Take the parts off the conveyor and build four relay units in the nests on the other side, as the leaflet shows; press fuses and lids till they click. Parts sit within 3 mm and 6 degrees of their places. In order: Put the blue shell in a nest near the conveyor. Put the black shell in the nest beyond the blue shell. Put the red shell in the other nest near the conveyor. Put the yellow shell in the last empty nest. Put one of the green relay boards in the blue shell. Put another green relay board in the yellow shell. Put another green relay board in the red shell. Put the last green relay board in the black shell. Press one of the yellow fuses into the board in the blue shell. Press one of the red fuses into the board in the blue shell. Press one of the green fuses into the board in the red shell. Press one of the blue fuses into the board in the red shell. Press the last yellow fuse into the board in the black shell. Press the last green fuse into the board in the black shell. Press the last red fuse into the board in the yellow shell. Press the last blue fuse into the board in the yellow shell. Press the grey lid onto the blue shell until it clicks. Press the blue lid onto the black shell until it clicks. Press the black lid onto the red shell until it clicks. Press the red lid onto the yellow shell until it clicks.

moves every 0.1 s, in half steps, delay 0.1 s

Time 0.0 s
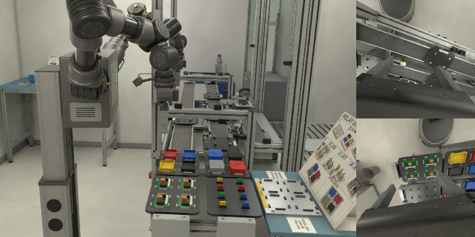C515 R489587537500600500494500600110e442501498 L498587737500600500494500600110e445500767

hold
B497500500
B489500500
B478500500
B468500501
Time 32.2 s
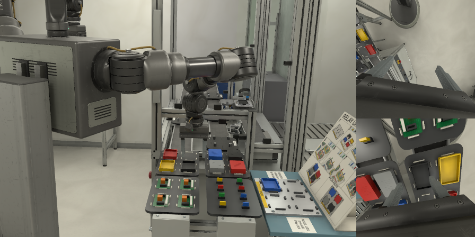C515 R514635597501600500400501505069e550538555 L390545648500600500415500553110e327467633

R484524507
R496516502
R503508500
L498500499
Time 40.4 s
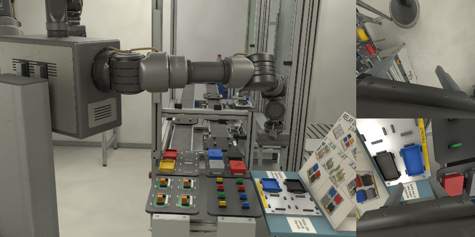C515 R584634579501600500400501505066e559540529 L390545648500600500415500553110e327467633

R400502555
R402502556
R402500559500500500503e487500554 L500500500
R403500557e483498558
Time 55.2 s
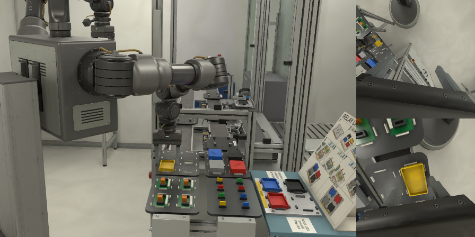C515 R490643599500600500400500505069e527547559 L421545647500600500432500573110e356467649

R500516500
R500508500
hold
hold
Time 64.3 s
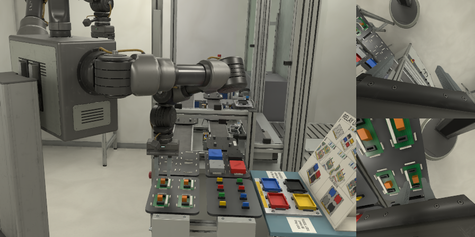C515 R488639561500600500400500505030e539545543 L421545647500600500432500573110e356467649

R500500500
R500502500
R500510500
R500518500
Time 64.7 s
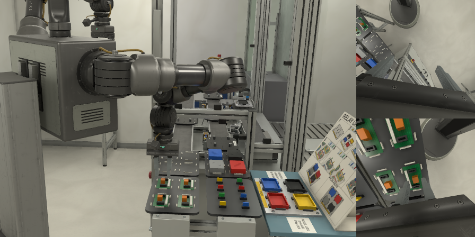C515 R488639561500600500400500505030e540545543 L421545647500600500432500573110e356467649

R500522500
R500522500
R500514500
hold
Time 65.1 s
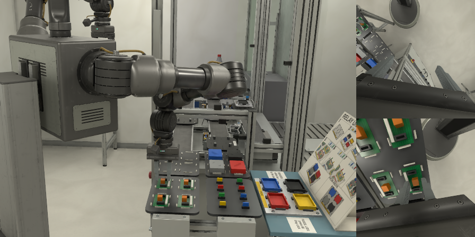C515 R488644561500600500400500505030e539550543 L421545647500600500432500573110e356467649

hold
R500500500500500500470
hold
hold
hold
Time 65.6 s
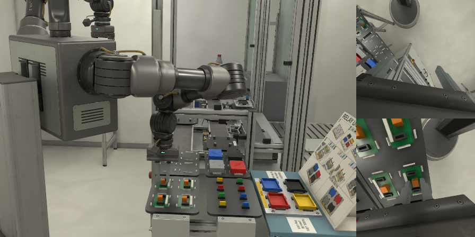C515 R488644561500600500400500505017e539550543 L421545647500600500432500573110e356467649

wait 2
R501498498
R500490500
R501476498
R516458500
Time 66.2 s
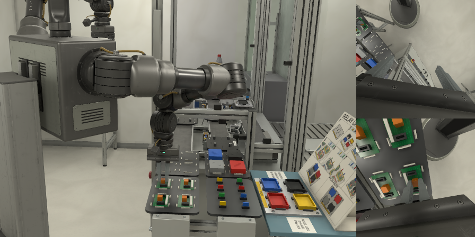C515 R488644561500600500400500505015e539549543 L421545647500600500432500573110e356467649

R536448501
R567462504501500498500e532452446
R597482505503500497500e536468426
R610496505503500497500e534484419
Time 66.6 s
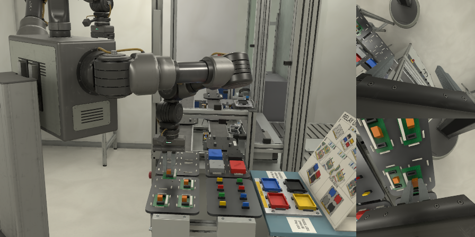C515 R495635562501600500400501505015e544540536 L421545648500600500432500573110e356467649

R614500504502500494500e528490422
R613500505502500494500e522492430
R611500507e517488439
R609498507503500497500
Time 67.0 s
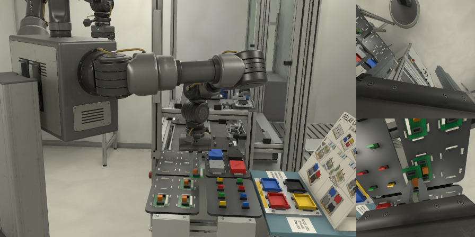C515 R519635563503600502400503505015e550537519 L421545647500600500432500573110e356468649

R611498507502500494500
R610502505502500494500
R610500505502500494500
R613500505504500495500
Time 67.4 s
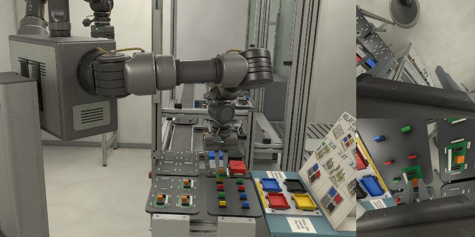C515 R543634564506600503400506505015e552536510 L421545647500600500432500573110e356467649

R611498507504500495500
R607500506502500494500e498500509
R604500506502500494500e496496520
R592502509e498504522
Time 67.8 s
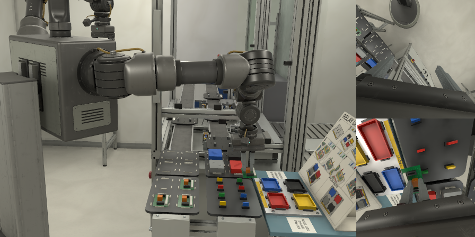C515 R567634565508600505400508505015e552536509 L421545647500600500432500573110e356467649

R576510506501500496500
R551524504501500496500
R530532504
R511530499
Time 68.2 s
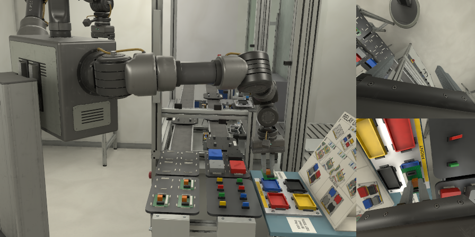C515 R583636567511599506401510505015e551539514 L421545647500600500432500573110e356467649

R503520500
R497510500
hold
hold
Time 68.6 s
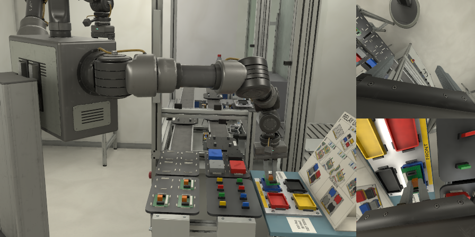C515 R585641567511599506401511505015e551543515 L421545647500600500432500573110e356467649

hold
R500504500
R500510500
R500512500
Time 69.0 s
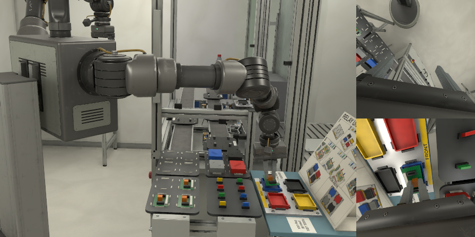C515 R585642567511599506401511505015e551543515 L421545647500600500432500573110e356467649

R500510500
R497508497
R494506498
R497506497497502503500
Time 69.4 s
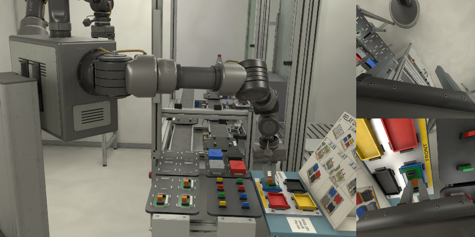C515 R584644566511599506401511505015e551544515 L421545647500600500432500573110e356467649

R500508500495502509500
R502514501491500514500
R503516503489498517500
R503512503493500512500
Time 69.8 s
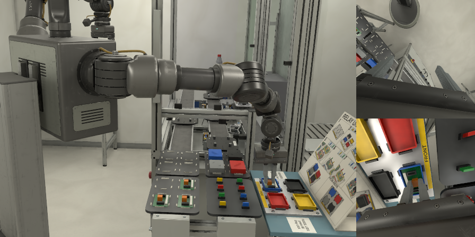C515 R584647566504600502400504505015e549546520 L421545647500600500432500573110e356467649

hold
hold
hold
R500504497499500502510
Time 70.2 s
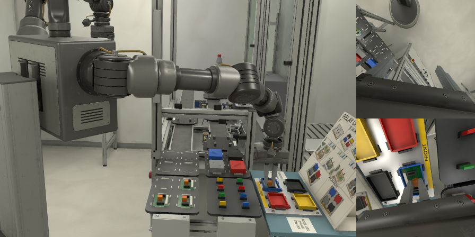C515 R585647567500600500400500506015e547549526 L421545647500600500432500573110e356467649

R501504498500500500506
hold
R498502499
R498498499
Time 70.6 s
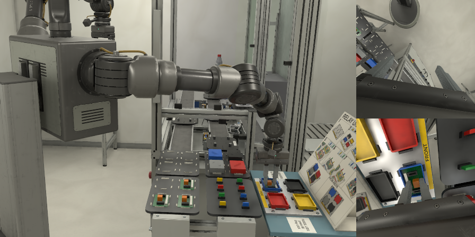C515 R585648567500600500400500506021e547549526 L421545647500600500432500573110e356467649

R498488499
R499476502
R494454501
R486438498
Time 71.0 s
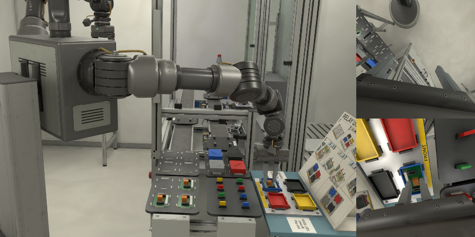C515 R585644567500600500400500505021e548547525 L421545647500600500432500573110e356467649

R454446496e515450457
R420466490499500502503e512460451
R401484488e512478451
R397494490500500500504e508492460
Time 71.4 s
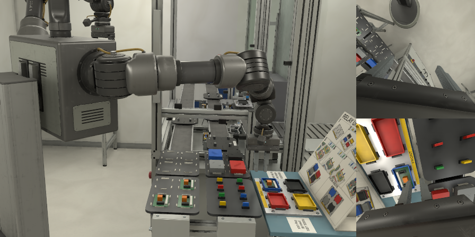C515 R570634565500600500400501506024e551537514 L421545647500600500432500573110e356467649

R394500493e505496473
R393500492e502496486
R394502490 Le500500500
R394502490500500503503
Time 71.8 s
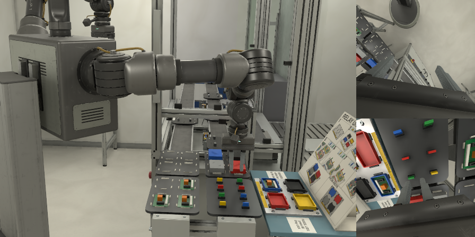C515 R550634563501600500400501505025e552536510 L421545647500600500432500573110e356467649

R393502492
R396498491e495500525 Le500498500
R398502491
R403500492
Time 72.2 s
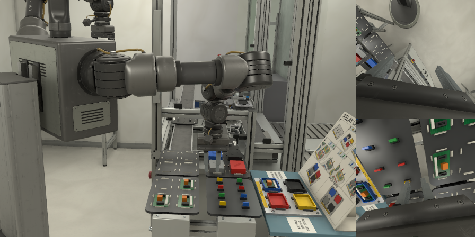C515 R525634561501600500400501505028e551538514 L421545647500600500432500573110e356467649

R415502492
R429506495499498502503
R451516496
R467524496
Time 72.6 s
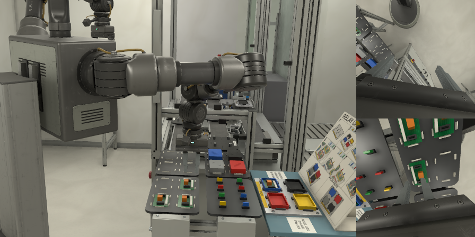C515 R511635560500600500400500505028e550540520 L421545647500600500432500573110e356467649

R484522497
R496516499
hold
hold
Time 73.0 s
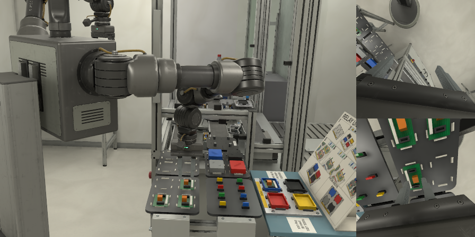C515 R508639559500600500400500505031e549544523 L421545647500600500432500573110e356467649

hold
R500500500
R500502500
R500510500
R500518500
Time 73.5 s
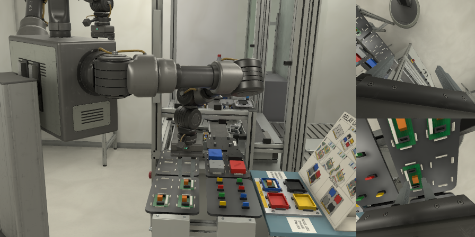C515 R508640560500600500400500505031e549544523 L421545647500600500432500573110e356467649

R500522500
R500522500
R500514500
hold
